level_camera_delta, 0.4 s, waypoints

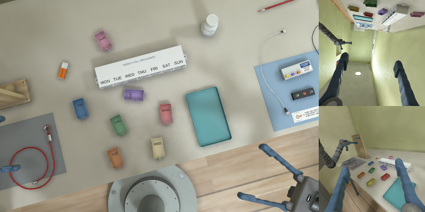R 237 776 -90, -89 7 45, 45 7 89, 124. L -417 788 -18, 93 16 34, -33 -4 94, 124. Camera 1064, -1 99 10, 100 1 0

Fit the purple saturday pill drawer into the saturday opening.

R482513513498498496500
